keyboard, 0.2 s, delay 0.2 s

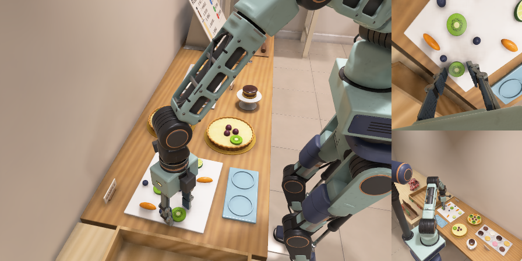R -42 646 433, 1 100 1, 67 -1 74, 54. Base. Camera 678, 0 65 76, 100 -1 0

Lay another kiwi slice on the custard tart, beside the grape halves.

> x21
